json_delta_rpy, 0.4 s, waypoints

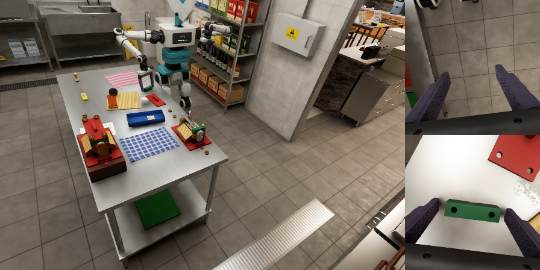R 314 -431 22, 16 6 -99, 40 -92 0, 116. L 372 125 266, 0 0 -100, -1 100 0, 80. Base. Camera 2037 -1084 1005, -61 47 -63, 54 83 10

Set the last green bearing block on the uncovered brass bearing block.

{"right": {"position": {"x": -0.2, "y": -0.2, "z": 0.0}, "grip": 0.61}, "base": {"forward": 0.1, "left": 0.0, "turn_left": 0.0}}
